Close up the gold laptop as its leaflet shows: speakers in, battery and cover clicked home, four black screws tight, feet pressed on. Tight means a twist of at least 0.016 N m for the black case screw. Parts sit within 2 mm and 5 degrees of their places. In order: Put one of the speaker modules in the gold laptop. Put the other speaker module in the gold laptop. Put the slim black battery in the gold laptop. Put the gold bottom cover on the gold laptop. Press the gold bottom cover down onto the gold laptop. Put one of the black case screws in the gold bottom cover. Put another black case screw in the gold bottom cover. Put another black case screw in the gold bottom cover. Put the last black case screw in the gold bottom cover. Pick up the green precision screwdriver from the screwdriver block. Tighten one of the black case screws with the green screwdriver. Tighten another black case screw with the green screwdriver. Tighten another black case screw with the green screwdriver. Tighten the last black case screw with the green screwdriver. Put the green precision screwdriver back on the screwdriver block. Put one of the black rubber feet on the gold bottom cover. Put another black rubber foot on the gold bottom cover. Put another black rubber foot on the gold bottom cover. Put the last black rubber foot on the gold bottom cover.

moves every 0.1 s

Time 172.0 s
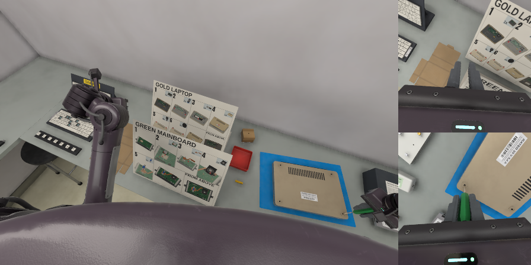C558 R651676270500600500457500590017e629549226 L426623354500583556600500500014e431622255

R499496499500496500500
R499496499500475500500
R499497499500453500500
R499498498500444500500
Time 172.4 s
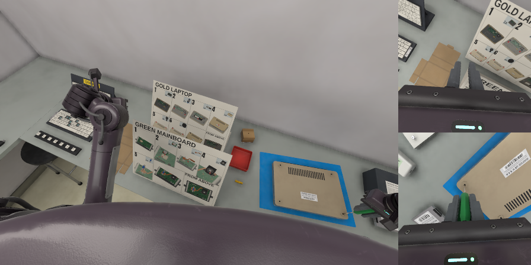C558 R650675270500600500427500568017e629548226 L426623354500583556600500500014e431622255

R499498499500442500500
R499499499500442500500
R500499500501442500500
R500499499501442500500
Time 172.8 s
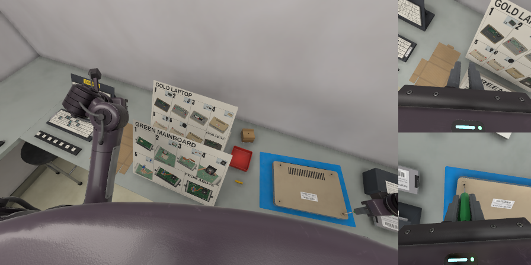C558 R650675270500600500401500485017e629548226 L426623354500583556600500500014e431622255

R500499499500442500500
R499499499500442499500
R499499500500442499500
R499498500500442500500
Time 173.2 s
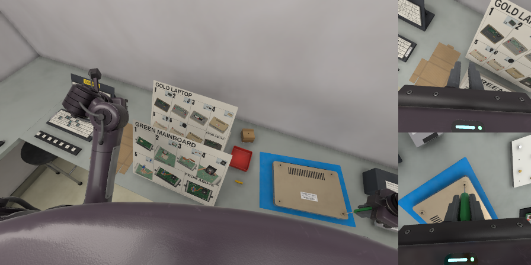C558 R651675270500600500449500414017e629548226 L426623354500583556600500500014e431622255

R499499499500442500500
R499499499500442500500
R499499499500442500500
R499499500500442500500
